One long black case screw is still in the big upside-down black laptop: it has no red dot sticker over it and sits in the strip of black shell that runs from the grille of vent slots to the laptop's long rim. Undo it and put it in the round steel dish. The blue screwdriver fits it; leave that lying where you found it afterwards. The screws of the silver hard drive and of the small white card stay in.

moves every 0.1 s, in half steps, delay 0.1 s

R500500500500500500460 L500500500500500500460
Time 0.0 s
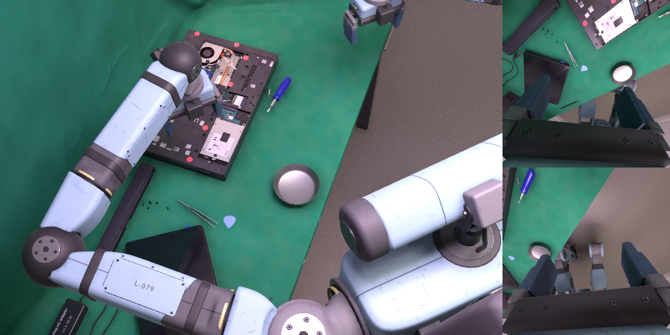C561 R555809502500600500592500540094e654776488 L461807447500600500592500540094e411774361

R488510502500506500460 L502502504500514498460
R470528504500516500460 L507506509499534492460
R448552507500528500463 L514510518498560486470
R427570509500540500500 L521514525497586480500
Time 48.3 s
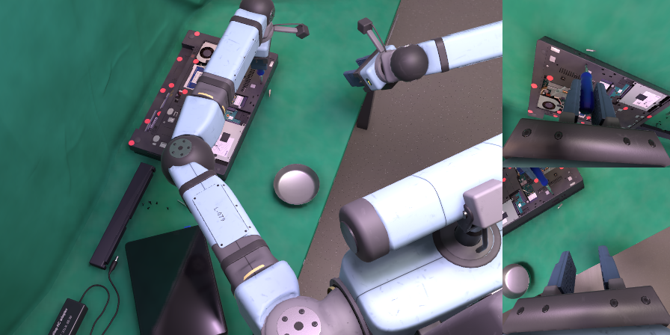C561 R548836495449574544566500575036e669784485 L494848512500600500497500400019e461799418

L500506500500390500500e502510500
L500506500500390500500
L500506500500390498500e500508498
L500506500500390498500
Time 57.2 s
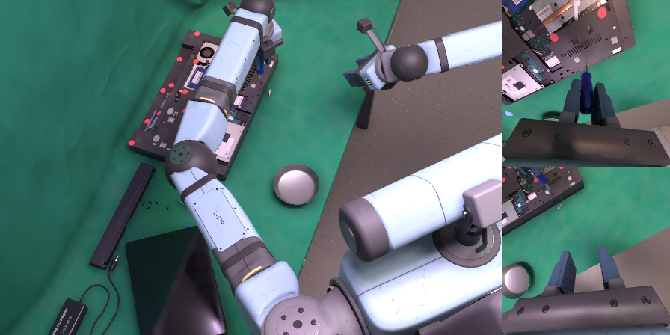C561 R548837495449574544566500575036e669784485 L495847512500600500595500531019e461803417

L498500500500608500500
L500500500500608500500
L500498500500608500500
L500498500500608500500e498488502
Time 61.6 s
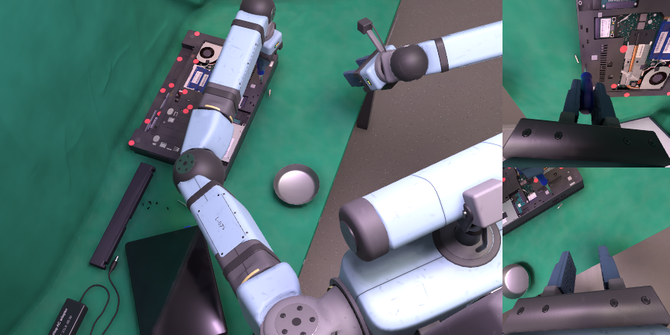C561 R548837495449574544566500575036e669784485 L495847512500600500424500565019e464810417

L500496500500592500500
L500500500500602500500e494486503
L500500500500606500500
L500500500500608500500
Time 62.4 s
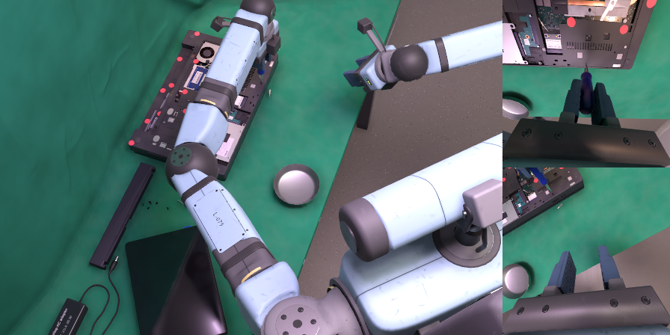C561 R548837495449574544566500575036e669784485 L495847512500600500566500575019e462804418

L500500500500608500500
L498500500500608500500e496488501
L500500500500608500500
L500498500500608500500
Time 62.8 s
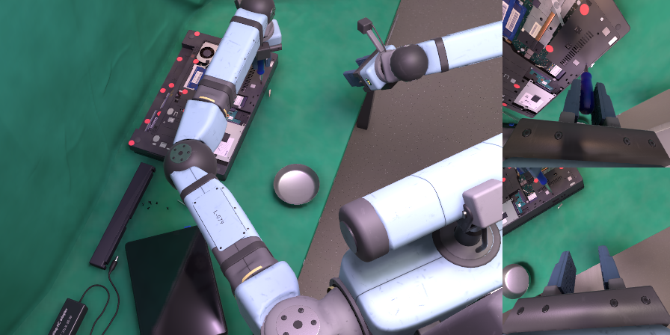C561 R548837495449574544566500575036e669784485 L494847512500600500600500501019e461802418

L500500500500610500500e496490499
L498500500500608500500
L500500500500608500500
L500500500500608500500e498490500
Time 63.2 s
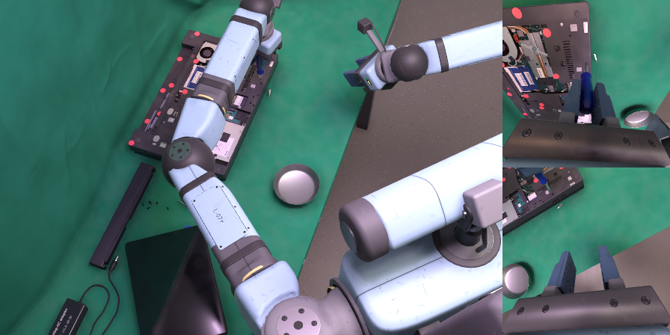C561 R548837495449574544566500575036e669784485 L494847512500600500568500426019e461801418

L500500500500608500500
L500500500500608500500
L500500502500608500500
L500498502500606500500e500490502
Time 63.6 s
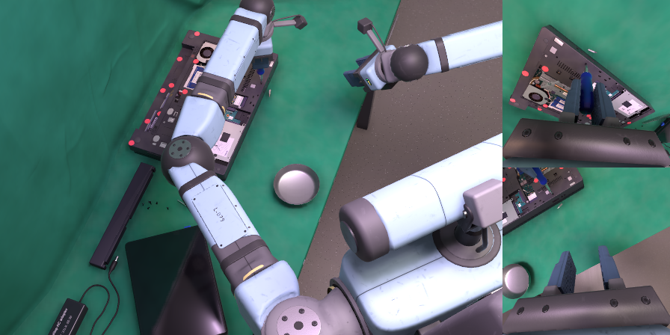C561 R548837495449574544566500575036e669784485 L494847512500600500491500400019e461799418

L500500500500598500500
L500502500500582500500
L500508500500548500500
L500510500
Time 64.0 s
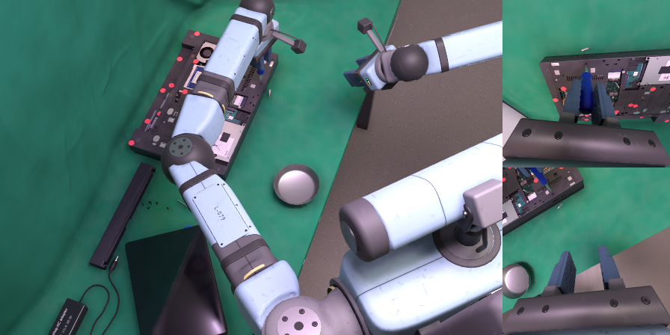C561 R548837495449574544566500575036e669784485 L494848512500600500437500423019e461799418

L500506500
L500506500
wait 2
L500506500500460500500e498498498
L500506500500420500500
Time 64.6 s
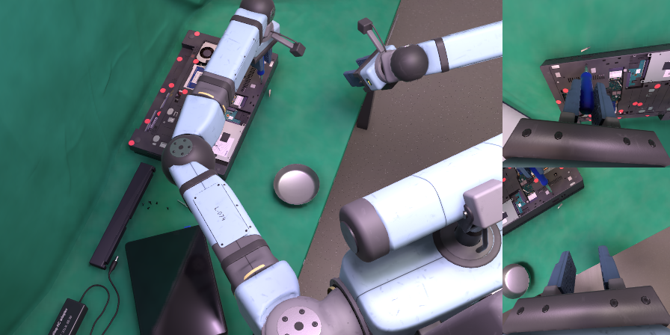C561 R548837495449574544566500575036e669784485 L494848512500600500440500420019e461798418

L500506500500406500500
L500506500500404500500
L500506500500404498500e500506498
L500506500500404498500
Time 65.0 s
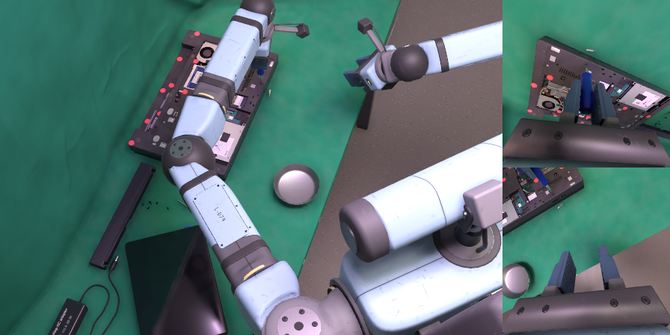C561 R548836495449574544566500575036e669784485 L494848512500600500505500400019e461800418

L500506500500406500500
L500506500500406500500
L500506500500404500500e500506498
L500506500500404500500
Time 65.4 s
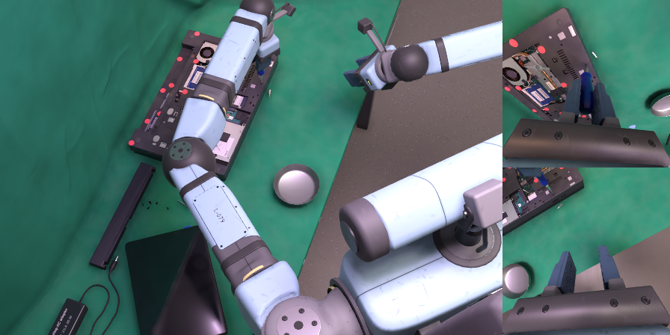C561 R548837495449574544566500575036e669784485 L494848512500600500570500428019e461801418

L500506500500404500500
L500506500500406500500
L500506500500406500500e502506502
L500506500500404500500
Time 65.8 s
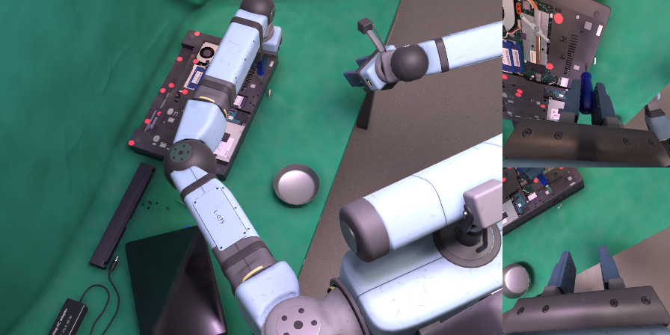C561 R548837495449574544566500575036e669784485 L495848512500600500600500492019e461803418

L500506500500404500500
L500506500500404500500
L500506500500404500500e502508500
L500506500500412500500
